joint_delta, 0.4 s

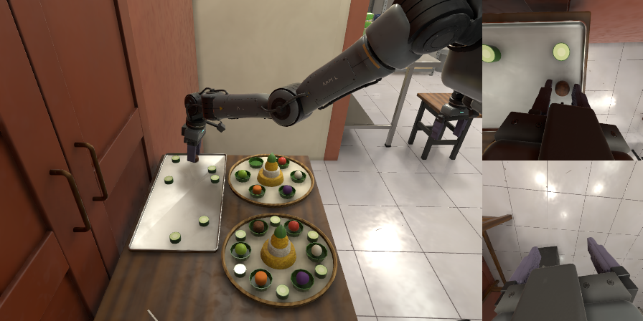R joints 0 0 16 100 -1 -100 -14, 418 -348 851, 0 0 -100, 0 -100 0, 94. L joints 34 26 26 38 -2 -72 30, 525 645 837, 6 14 -99, 90 -44 0, 41. Torso joints 524. Base. Camera -469 709 1462, 81 -20 -55, -24 -97 0

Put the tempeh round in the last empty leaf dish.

L502501499498500500500484 B500500500
